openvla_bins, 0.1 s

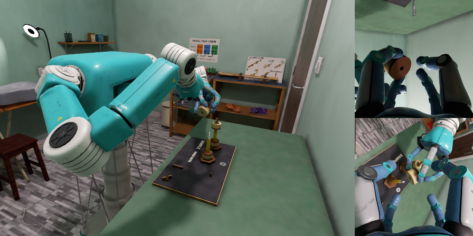R 59 -70 683, 26 32 91, 96 -2 -27, 76, tips 0 -45 123, 44 0 123, 0 44 123, -44 0 123. L 121 -33 750, 14 72 -67, 63 46 63, 34, tips 0 15 120, 32 0 123, 0 -32 123, -15 0 119. Base. Camera 469, 3 -93 -37

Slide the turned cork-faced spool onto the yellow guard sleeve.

130 128 130 128 126 128 154 128 128 128 128 128 128 128 128 128 128 128 128 130 121 131 121 121 142 39 128 128 128 128 128 128 128 128 128 128 128 128 128 128 128
